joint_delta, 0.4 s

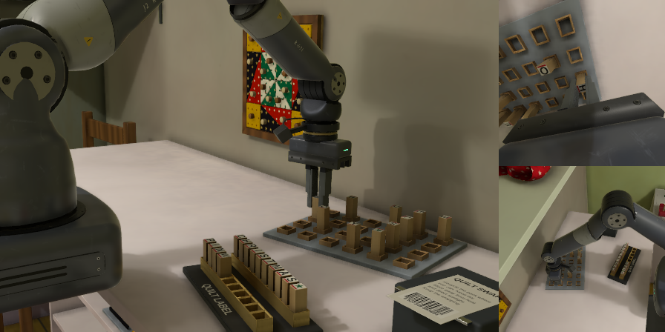R joints -11 65 61 0 54 -4, 620 111 46, 0 0 -100, -27 96 0, 15. Torso joints 580. Base. Camera -77 -730 351, 53 82 -21, 84 -54 1

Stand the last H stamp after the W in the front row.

R500467505500528500485 B500500500
